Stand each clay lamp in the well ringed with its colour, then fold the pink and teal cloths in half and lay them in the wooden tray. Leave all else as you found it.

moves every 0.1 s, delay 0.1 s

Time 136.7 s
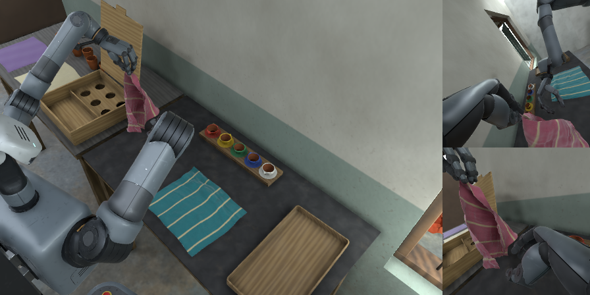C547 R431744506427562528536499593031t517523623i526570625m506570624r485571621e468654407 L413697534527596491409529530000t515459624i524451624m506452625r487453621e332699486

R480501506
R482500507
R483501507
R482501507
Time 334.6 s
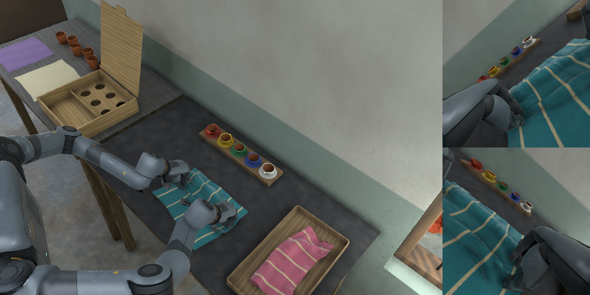C547 R501779425503600503573496568025t516508624i524552625m506548625r487548621e461692328 L462781467504600503427505432000t516467625i524452624m506453625r487453621e358739484

Rt503535494i499488494m500493496 L501503502t504465484i499517492m500509495
Rt505548485i499482490m500489493 Lt507455475i498524487m500512493
Rt505541483i498480490m500491494 Lm500512493
Rt504530486
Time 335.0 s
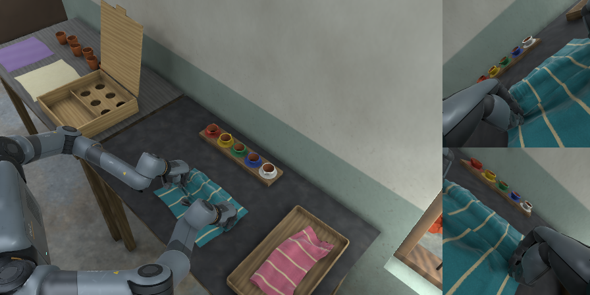C547 R501779425503600503573496568000t517534621i523543621m506541621r487548621e461692328 L462781467504600503427505432000t516465624i523453624m506453624r487453621e358739484

Ri498480489
Rt505530485
hold
R500497500 L500498501
R500491500t506530485 L500492501
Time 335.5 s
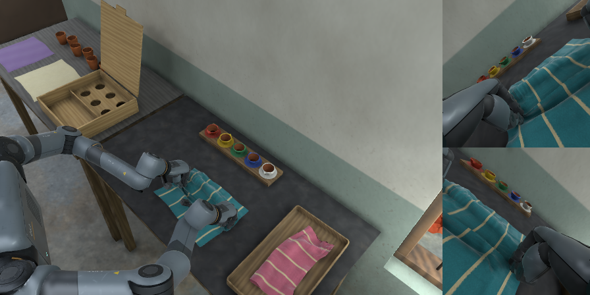C547 R501779425503600503573495568000t516537621i523543622m506541621r487548621e461693328 L462781467504600503427505432000t515464624i523453624m506453624r487453621e358739484

R501482500 L500483501
R500473500 L500474501
R499473500t506530485 L500472500
R500479500 L500479500
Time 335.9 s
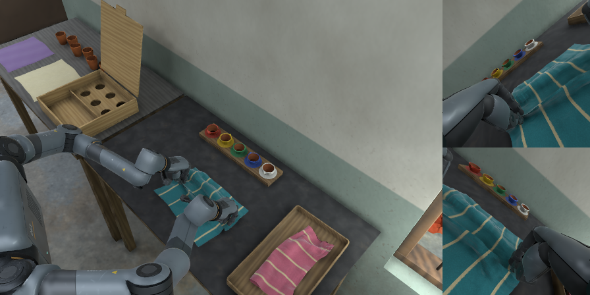C547 R501772425503600503573495568000t516537621i523544622m506541621r487548621e461688327 L462774468504600503427505432000t515463624i523453624m506453624r487453621e359737485

R500490500 L500489500
R500498500i499484490m500499497r500504500
hold
R500500500t505528486i499485490 L500500500
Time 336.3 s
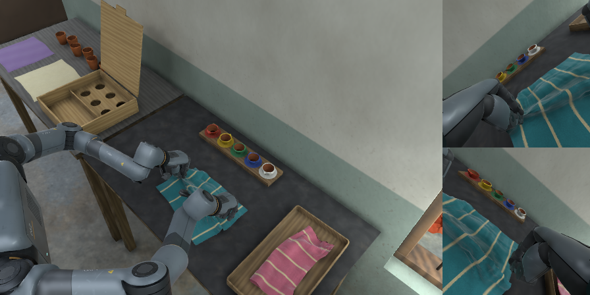C547 R501767425503600503573495568000t516538620i523545623m506542621r487548621e460685326 L462768468504600503427505432000t515463624i523453624m506453624r487453621e359735486

Rt503519490i499488492m500499499
Rt502513494i499491495m500501500
Rt502507496i500497498m500506502r500504500
R499501499t500491501i501514503m500518504r499512501
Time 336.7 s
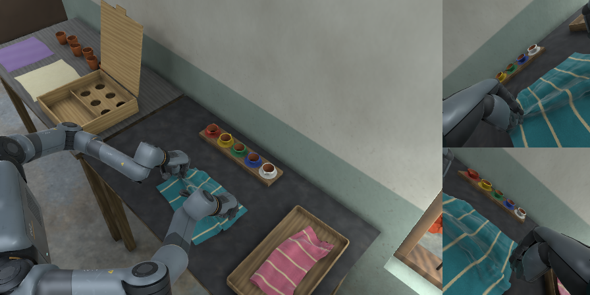C547 R501767425503600503573495568000t516540620i524548623m506545621r487552621e460685326 L462768468504600503427505432000t515463624i523453624m506453624r487453621e360735486

R498503499t499476503i503530504m500529505r498522500
R498504498t499473503i503530502m500528502r498517500
R498504498t499481502
R498505498t500493501r499508499
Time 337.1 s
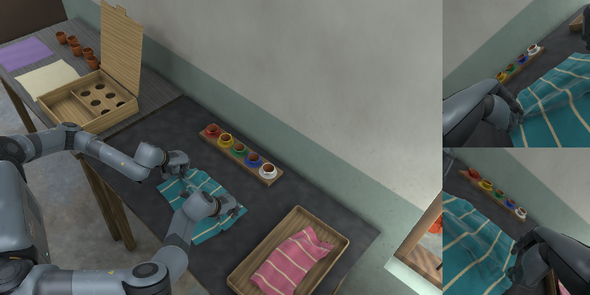C547 R501768425503600503573495568035t516521622i526573627m506572626r485571622e460685325 L462768468504600503427505432000t515463624i523453624m506453624r487453621e360735486

R499505498i500501499
R499504498
R498504499t501501500
R498504499
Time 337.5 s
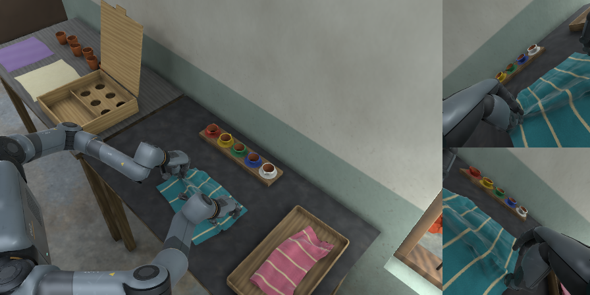C547 R500770424503600503573495568049t516514623i526579625m506579625r485578621e461687325 L462768468504600503427505432000t515463624i523453624m506453624r487453621e360735486

R498504498
R498505498i500499500m500499500
R498505498 L500502500
R498505499 L500505500
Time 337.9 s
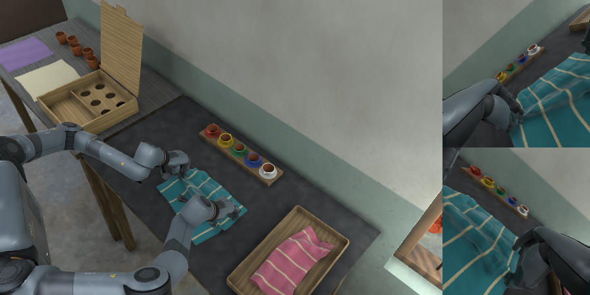C547 R499772423503600503573495568049t516514623i526579625m506579625r485578621e461688324 L462768468504600503427505432000t515463624i523453624m506453624r487453621e360735486

R499507499 L500510500
R500508500 L500514500
R500509500 L500516500
R500508500 L500517500
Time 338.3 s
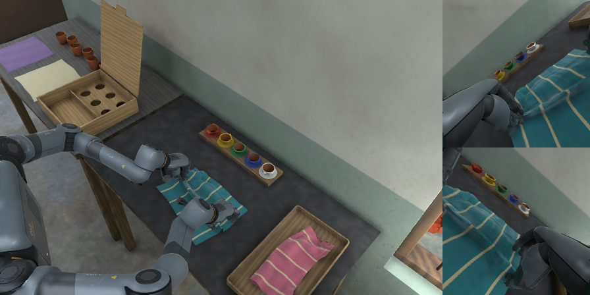C547 R499775423503600503573495568048t516514623i526578625m506578625r485578621e461690324 L462772468504600503427505432000t515463624i523453624m506453624r487453621e359737485

R499507500 L499515500
R499505500 L499510500
R500503500 L500505499
hold
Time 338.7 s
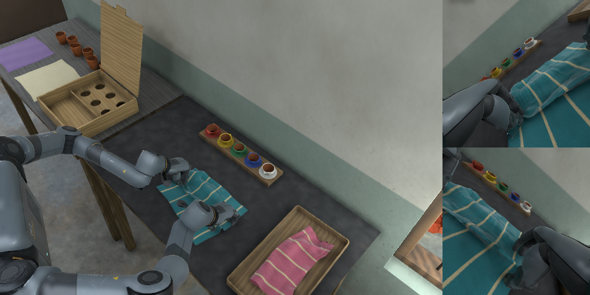C547 R499778423503600503573495568048t516514623i526578625m506578625r485578621e461692324 L462778468504600503427505432000t515463624i523453624m506453624r487453621e358739484

hold
L500500500
R500500500
R500501500
R500502500
R500502500
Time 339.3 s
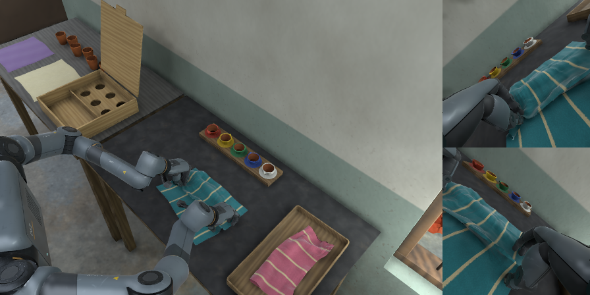C547 R499778423503600503573495568048t516514623i526578625m506578625r485578621e461693325 L462779468504600503427505432000t515463624i523453624m506453624r487453621e358739484

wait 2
Rt501501501
R500501500
R500502500
Rt501501500
Rt501502500
hold
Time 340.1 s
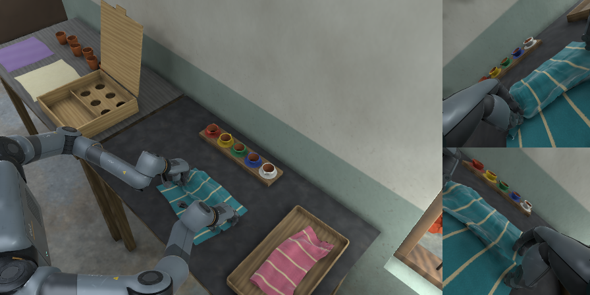C547 R499779423503600503573495568047t516514624i526578625m506578625r485578621e461693325 L462779468504600503427505432000t515463624i523453624m506453624r487453621e358739484

hold
Rt501505500i500496500m500495500r500496500
R501502501t500506500i499495500m500494500r500495500
R502502502i499495500m500494500
R502503503t500501500i499494500m500494500r500495500
R503503503i499494500m500494500r500495500
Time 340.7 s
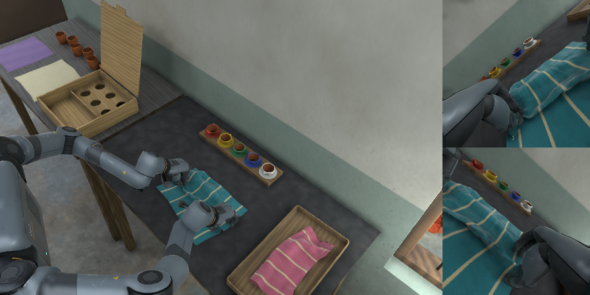C547 R499779423503600503573496568042t516515624i526574625m506573625r485574621e461693325 L462779468504600503427505432000t515463624i523453624m506453624r487453621e358739484

R503502502i499494500m500494500r500495500
R503502502i499494500m500494500r500496500
R503502502i499494500m500494500r500496500
R503502502i499494500m500494500r500496500
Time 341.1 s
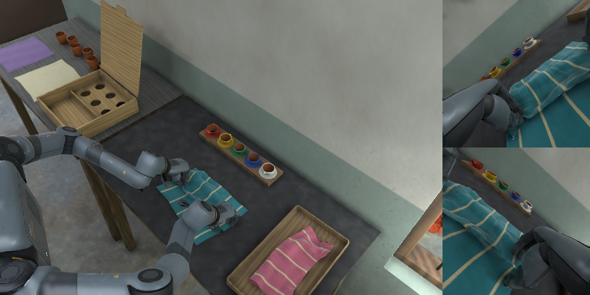C547 R500779424503600503573496568038t516511624i525566625m506565625r485568621e461693326 L462779468504600503427505432000t515463624i523453624m506453624r487453621e358739484

R503503503i499493499m500494499r500496500
R503502503i499493499m500494499r500496500
R503502502i499494500m500494500r500496500
R503502502i500496500m500495500r500496500
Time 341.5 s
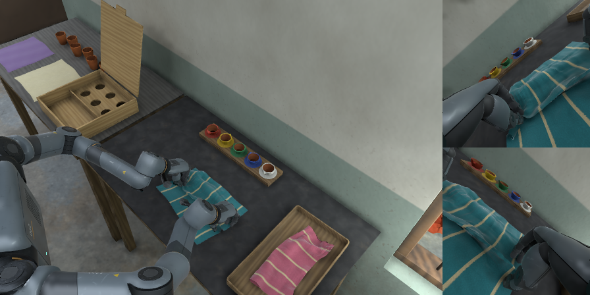C547 R501779425503600503573496568031t516511624i524558624m506558624r486564621e461693327 L462779468504600503427505432000t515463624i523453624m506453624r487453621e358739484

R503502502i500495500m500495500r500496500
R503503503i499495500m500495500r500495500
R503502503i500495500m500495500r500495500
R503502503t501511499m500499499r500495500
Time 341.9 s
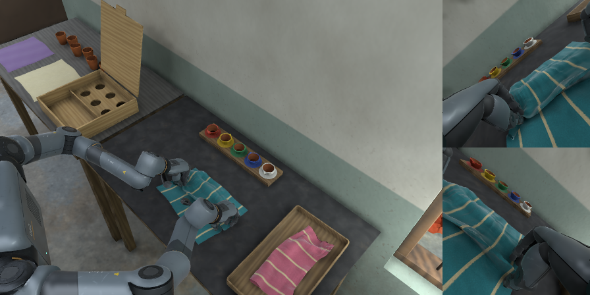C547 R502779426503600503573496568026t516510624i524553625m506552625r486558621e461694328 L462779468504600503427505432000t515463624i523453624m506453624r487453621e358739484

R503503503t502523497i499492497m500497498r501491500
Rt501510500i500499500m500499500r501494500
R502502501t502516498i500495498m500498499
Rt503527492i499488494m500493497r500498500
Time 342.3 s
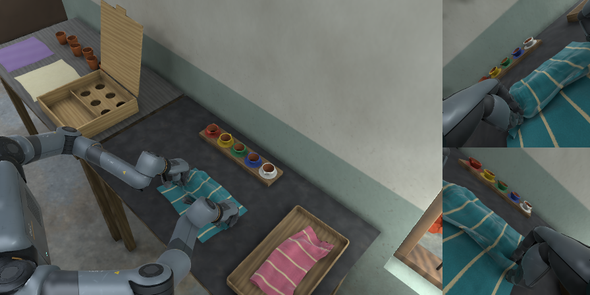C547 R502779427503600503573496568009t516522623i523546623m506548624r487550621e461694329 L462779468504600503427505432000t515463624i523453624m506453624r487453621e358739484

Rt505541484i498479489m500488494r500498500
Rt505537483i498481488
Rt505537483m500491495
Rt506536483i498479488
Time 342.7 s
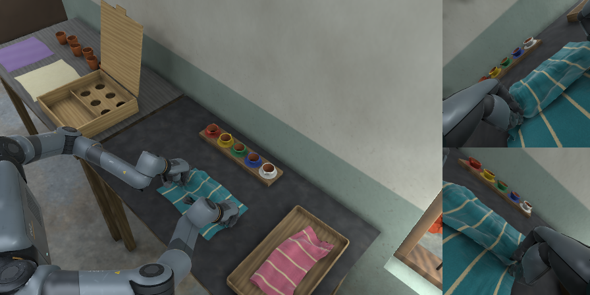C547 R503779427503600503573496568000t516532622i523545623m506545623r487548621e461694329 L462779468504600503427505432000t515463624i523453624m506453624r487453621e358739484

hold
hold
Rt506536483
R500500500
R500495500t506536482 L500495500
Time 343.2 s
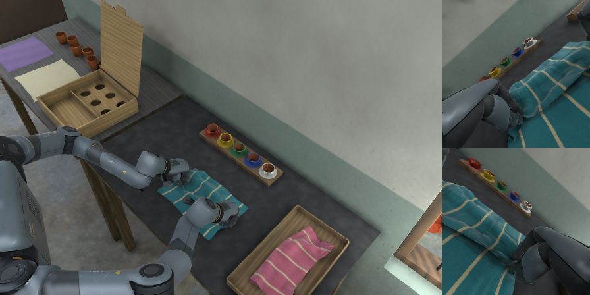C547 R503779427503600503573495568000t516533622i523545623m506545623r487547621e461694329 L462779468504600503427505432000t515463624i523453624m506453624r487453621e358739484

R500488500500499500500 L500488501500499500500
R500476500 L500477501499499501500
R500466500499499501500 L500466500499499502500e508488506
R500456500498499502500 L499457500499499502500e510484507
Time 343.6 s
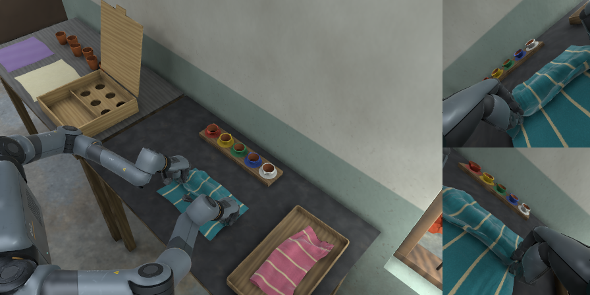C547 R503774427503600503573495569000t516533622i523545623m506546623r487547621e461691328 L462774468503600503427504431000t515463624i523453624m506453624r487453621e359738485

R498451501 L499452502499500502500e510483507
R492454502499503501500 L498455507499503501500e505483508
R485462503498506501500 L495462512499506501500
R476472505499510501500e495480502 L492472519499510501500
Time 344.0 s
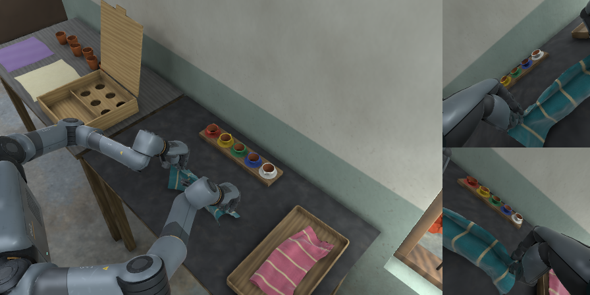C547 R501754427501600502573498568000t516533622i523545623m506546623r487547621e459678326 L462754469501600501427502432000t515463624i523453624m506453624r487453621e362730488

R468482507499514501500 L491481525499514501500
R462487509499517500500 L490487529500517500500
R459490511499518500500 L490490530500518500500
R458491512500519500500 L491491529500519500500
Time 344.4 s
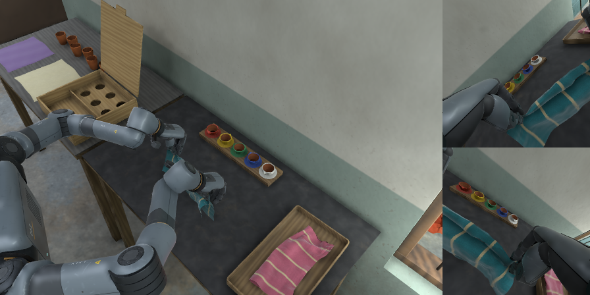C547 R488745430500600500585499552000t516533622i523546623m506546623r487547621e457671329 L458745479500600500415500448000t515463624i523453624m506453624r487453621e354725493

R458492513500519500500e494489529 L492491527500519500500
R457491514499518500500 L492491526500518500500
R456491515499519500500 L492491525500518500500
R457491517499519500500 L492492524500518500500
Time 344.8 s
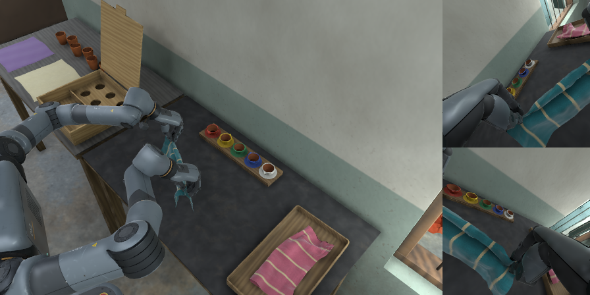C547 R469741436500600501597499526000t516533622i523546623m506546624r487547621e455667341 L454741491500600500403500474000t514463624i523453624m506452625r487453621e345719497

R457491518500518500500 L493491522500519500500
R460492517500516500500e482494538 L494492519501517500500
R466493515500514500500 L495493515501514499500
R475494512499511500500 L496494511500511499500
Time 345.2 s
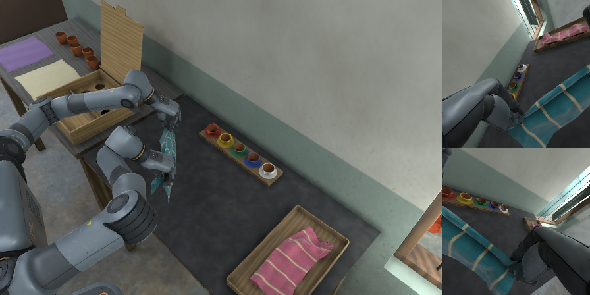C547 R450737443500600501600500499000t516533622i523546623m506546624r487547621e449665358 L451737501500600500400500501000t514462624i523453624m506452625r487453621e342716498

R484496507499507500500 L497496506500507500500
R492498504 L499498503
R498499501500501500500 L500499501500501501500
R500500499
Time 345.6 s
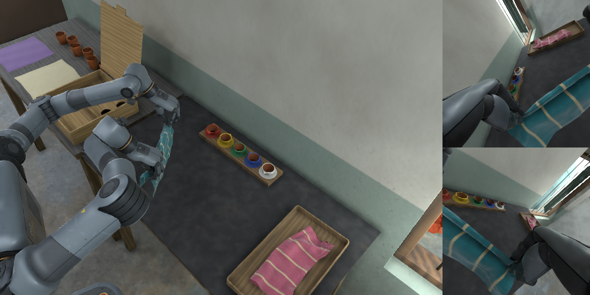C547 R442735447501600500599499487000t516533622i523546623m506546624r487547621e444664366 L450735505501600500401501513000t514462624i523453624m506452625r487453621e342715498

hold
hold
R500500500
hold
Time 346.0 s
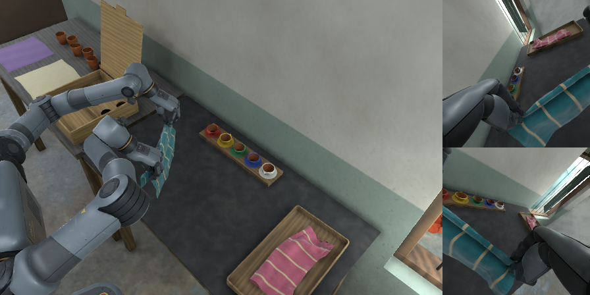C547 R442735447501600500599499487000t516533622i523546623m506546624r487547621e444664366 L450735505500600499401500513000t514462624i523453624m506452625r487453621e342715498

hold
hold
hold
hold
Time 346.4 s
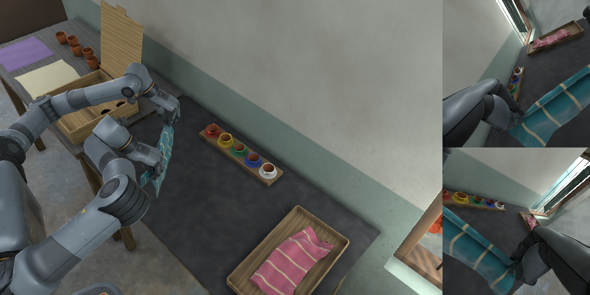C547 R442735447501600500599499487000t516533622i523546623m506546624r487547621e444664366 L450735505500600500401500513000t514462624i523453624m506452625r487453621e342715498

hold
hold
hold
hold
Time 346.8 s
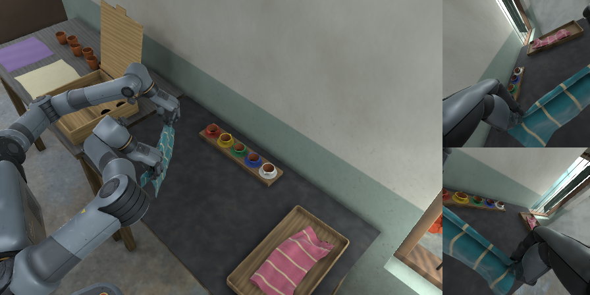C547 R442735447501600500599499487000t516533622i523546623m506546624r487547621e444664366 L450735505500600500401500513000t514462624i523453624m506452625r487453621e342715498

hold
hold
hold
hold
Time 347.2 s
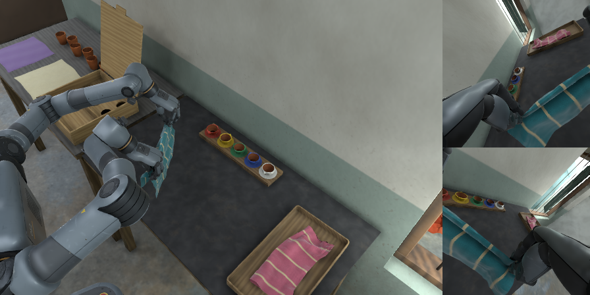C547 R442735447501600500599499487000t516533622i523546623m506546624r487547621e444664366 L450735505500600500401500513000t514462624i523453624m506452625r487453621e342715498

hold
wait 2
R500500500 L500500499
R500500501501500501500
R500500502 L499500498501500499500
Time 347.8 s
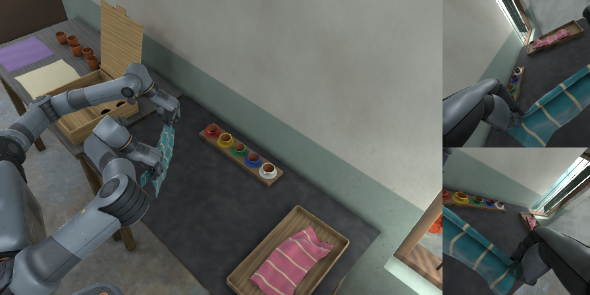C547 R442735447500600500599500487000t516533622i523546623m506546624r487547621e444664366 L450735504500600500401500513000t514462624i523454624m506452625r487453621e342715498

R501499502 L499500497
hold
hold
hold
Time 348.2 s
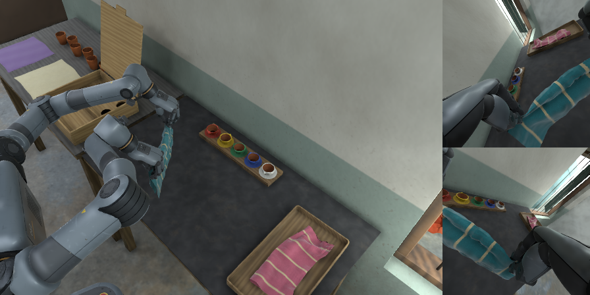C547 R442735448500600501599500487000t516533622i523546623m506546624r487547621e444665366 L450735504501600500401501513000t514462624i523454624m506452625r487453621e342715498

R500500500
B502500496
B507500487
B515500473
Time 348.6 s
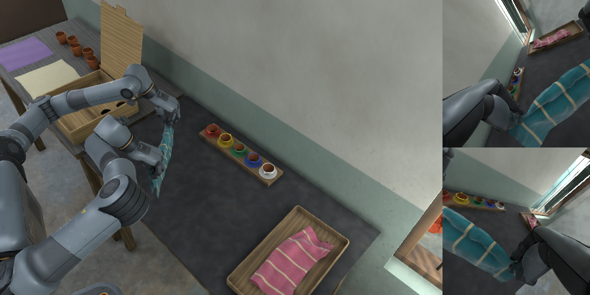C547 R443735448500600501599500486000t516533622i523546623m506546624r487547621e445665366 L451735503501600500401501514000t514462624i523454624m506452625r487453621e342715498

R503501499500501500500 L504502499 B522499460
L505502499500501501500 B528499448
L504501498 B534498440
B538498434
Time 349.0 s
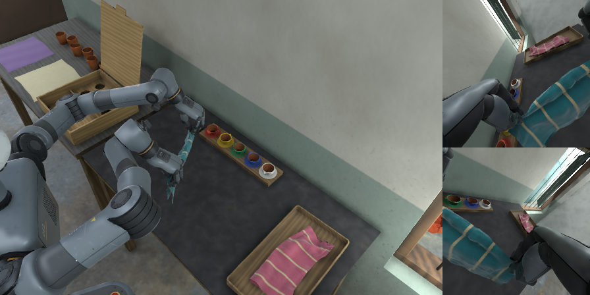C547 R463735438500600500596500473000t516533622i523546623m506546624r487547621e452665359 L478735492501600500404501527000t513462624i523454623m506452625r487453621e365715501

R501500499 B540497428
B542497425
B542497426
Lt510459477 B541497429
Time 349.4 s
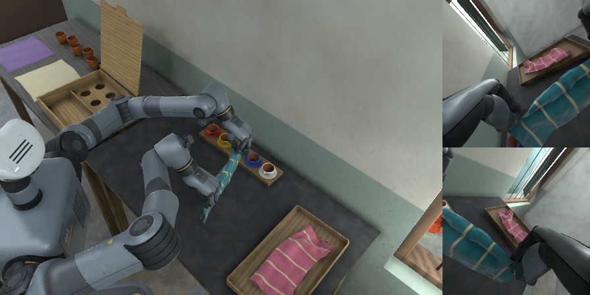C547 R492735416500600500588500452000t516534622i523546623m506546624r487547621e464665342 L519735466500600500412500548000t513462623i523454623m506451625r487453621e410715499

B538497433
B535498441
B530498450
B523499460
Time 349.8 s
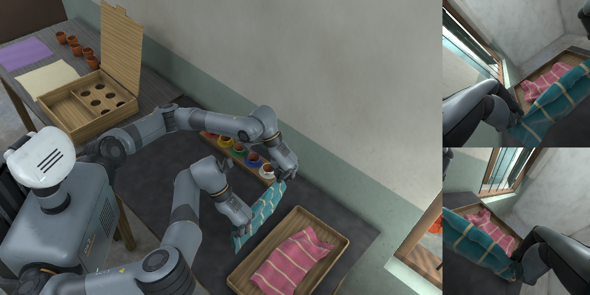C547 R515735391500600501577500436000t516534622i523546623m506546624r487547621e472665323 L550736434500600500423500564000t513462623i523454623m506451625r487453621e452715489

B517499470
R497498502 L497498502 B510499484
L497498503
hold
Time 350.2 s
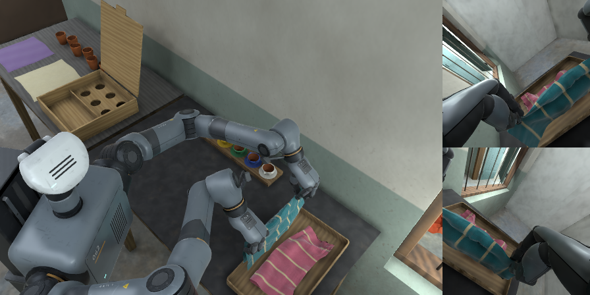C547 R522735380500600501571501430000t516534622i523546623m506546624r487547621e474665314 L561736421500600500429500570000t512461623i523455623m506451625r487453621e470715481

R498499502
hold
hold
hold
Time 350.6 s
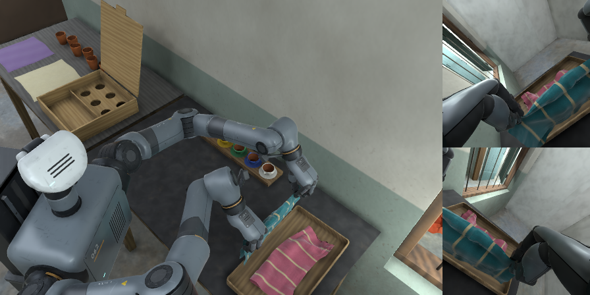C547 R521735382500600500572500430000t516534622i523546623m506546624r487547621e474665315 L560735422500600500428500570000t512461623i523455623m506451625r487453621e470715481

L500500500
hold
hold
hold
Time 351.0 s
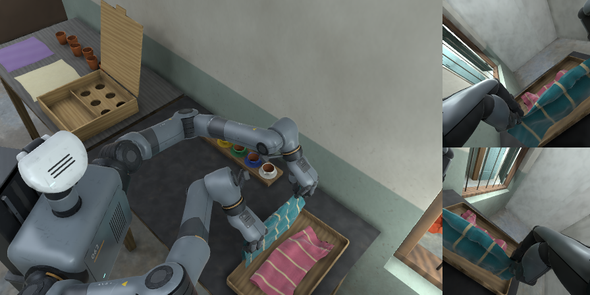C547 R521735381500600500572500430000t516534622i523546623m506546624r487547621e474665315 L560735422500600500429500570000t512461623i523455623m506451625r487453621e470715481

hold
hold
hold
hold
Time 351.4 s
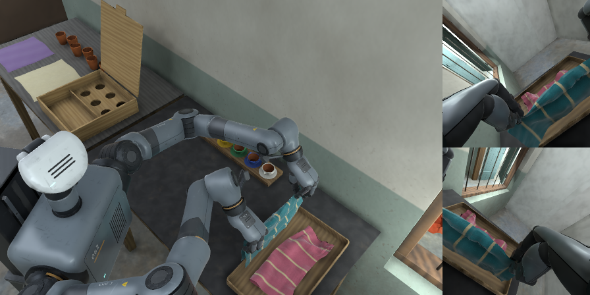C547 R521735381500600500571500430000t516534622i523546623m506546624r487547621e474665315 L560735422500600500429500570000t512461623i523455623m506451625r487453621e470715481

hold
hold
hold
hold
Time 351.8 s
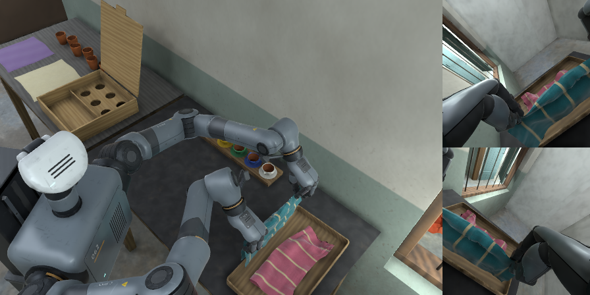C547 R521735381500600501571500430000t516534622i523546623m506546624r487547621e474665315 L560735421500600500429500570000t512461623i523455623m506451625r487453621e470715481

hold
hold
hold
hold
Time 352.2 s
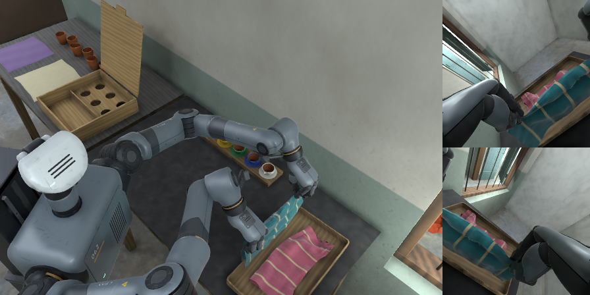C547 R521735381500600501571500430000t516534622i523546623m506546624r487547621e474665315 L560735422500600500429500570000t512461623i523455623m506451625r487453621e470715481

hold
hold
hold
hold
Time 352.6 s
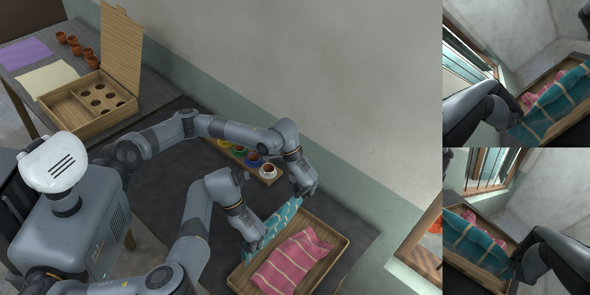C547 R521735381500600500571500430000t516534622i523546623m506546624r487547621e474665315 L560735422500600500429500570000t512461623i523455623m506451625r487453621e470715481

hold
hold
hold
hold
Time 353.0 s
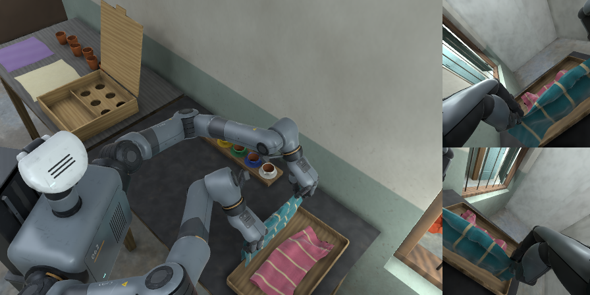C547 R521735381500600500571500430000t516534622i523546623m506546624r487547621e474665315 L560735422500600500429500570000t512461623i523455623m506451625r487453621e470715481

R501503498 L502503498
R503507496 L504507496
R506512494 L507511493
R508515493500501500500 L508514491500501500500
R507517493 L508517491
